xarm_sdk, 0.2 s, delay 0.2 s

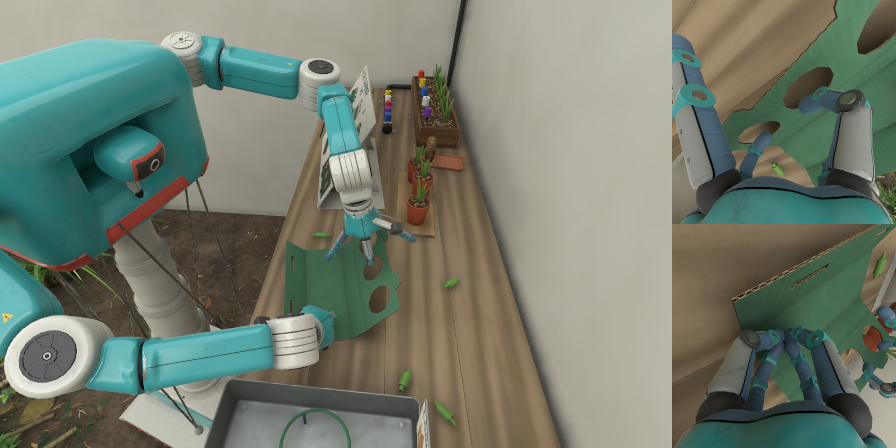R 515 -23 17, -14 63 -76, 58 68 45, 5, tips 0 -8 123, 9 0 123, 0 10 124, -9 0 123. L 553 155 77, 19 8 -98, 45 -89 1, 45, tips 0 29 112, 96 0 109, 0 -29 111, -92 0 112. Camera 728 -400 656, -32 69 -65, 91 41 -1
right.set_servo_cartesian([515.4, -23.2, 17.0, 149.2, -27.4, 155.1])
right.set_gripper_position(32)
right.move_thumb(0.0, -8.5, 122.9)
right.move_index(9.2, 0.0, 123.1)
right.move_middle(0.0, 9.7, 123.7)
right.move_ring(-9.1, 0.0, 123.2)
left.set_servo_cartesian([553.0, 155.2, 77.4, 179.2, -12.2, 27.2])
left.set_gripper_position(300)
left.move_thumb(0.0, 28.9, 111.5)
left.move_index(96.2, 0.0, 108.6)
left.move_middle(0.0, -29.0, 110.8)
left.move_ring(-92.0, 0.0, 112.2)

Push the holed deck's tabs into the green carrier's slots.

right.set_servo_cartesian([514.7, -24.6, 7.6, 149.9, -27.4, 154.7])
right.set_gripper_position(110)
right.move_thumb(0.0, -20.5, 127.9)
right.move_index(9.6, 0.0, 123.7)
right.move_middle(0.0, 9.7, 123.4)
right.move_ring(-21.2, 0.0, 127.9)
left.set_servo_cartesian([591.9, 150.1, 128.8, 179.4, -3.2, 27.2])
left.move_thumb(0.0, 29.3, 111.4)
left.move_index(95.7, 0.0, 108.6)
left.move_middle(0.0, -29.2, 111.0)
left.move_ring(-94.0, 0.0, 110.2)
